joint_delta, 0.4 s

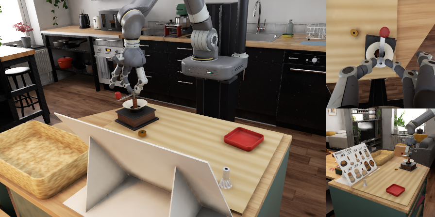R joints 5 21 3 103 -21 62 78, 601 -39 158, 6 -5 -100, -9 -100 4, 19, tips 0 -22 175, 30 103 173, 0 21 177, -30 103 173. Torso joints 787. Base. Camera 1361 702 534, -72 -56 -41, -59 80 -6

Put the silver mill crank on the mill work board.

R449448506531492481579485t500524489i500496503m500462480r500495502 B500500500
